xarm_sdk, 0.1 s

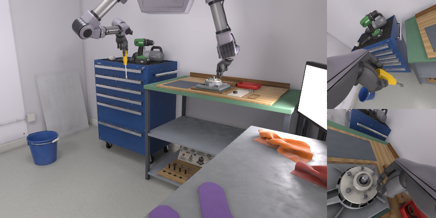R 442 -309 945, 0 7 -100, 90 43 3, 0, tips 15 38 124, 21 56 125, 5 45 65, -12 43 57, -28 39 52. L 321 361 1088, 0 0 -100, -98 -17 0, 20, tips 15 -28 124, 22 -63 125, 5 -62 125, -12 -43 56, -28 -40 50. Base. Camera -1446 -301 1243, 94 20 -29, 21 -98 1
right.set_servo_cartesian([441.5, -309.3, 945.4, 178.2, -3.8, 115.5])
right.set_gripper_position(0)
right.move_thumb(14.8, 38.2, 123.8)
right.move_index(21.2, 56.3, 125.1)
right.move_middle(5.0, 44.6, 64.7)
right.move_ring(-11.7, 42.6, 57.4)
right.move_little(-27.5, 39.3, 51.9)
left.set_servo_cartesian([321.1, 361.1, 1087.8, 180.0, 0.0, -79.9])
left.set_gripper_position(180)
left.move_thumb(14.8, -27.6, 124.3)
left.move_index(21.9, -63.3, 125.2)
left.move_middle(5.0, -62.5, 125.0)
left.move_ring(-11.8, -42.8, 55.7)
left.move_little(-27.7, -40.1, 50.5)
base.move(0.0, 0.0, 0.0)

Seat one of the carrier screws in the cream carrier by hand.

right.set_servo_cartesian([441.8, -308.7, 943.9, 178.4, -3.8, 115.5])
right.move_thumb(16.6, 43.7, 122.4)
right.move_index(21.2, 50.8, 123.1)
right.move_middle(5.0, 44.7, 64.8)
right.move_ring(-11.6, 42.7, 57.4)
right.move_little(-27.1, 38.6, 52.6)
left.set_servo_cartesian([321.0, 361.2, 1088.0, 180.0, 0.0, -79.9])
left.set_gripper_position(49)
left.move_thumb(20.4, -65.6, 107.4)
left.move_index(19.9, -41.1, 116.1)
left.move_middle(5.0, -46.3, 117.0)
left.move_ring(-11.7, -42.8, 55.6)
left.move_little(-27.5, -40.2, 50.4)
base.move(0.0, 0.1, 0.0)
